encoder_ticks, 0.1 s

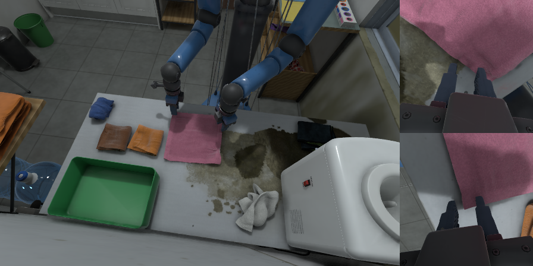R joints 21 -18 104 2 -81 -111, 328 -301 783, 10 0 -99, 99 0 10, 30. L joints -41 11 81 2 -91 -16, 396 -65 813, -2 -3 -100, -84 -54 3, 30. Torso joints 753. Base. Camera 824 -121 1540, -45 -5 -89, -15 99 2
2285,1848,3236,2071,1123,786,30,1585,2168,2964,2068,1016,1863,30,753,0,0,2048

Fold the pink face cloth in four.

2284,1848,3236,2071,1123,786,30,1554,2143,2982,2054,1031,1803,30,753,0,0,2048
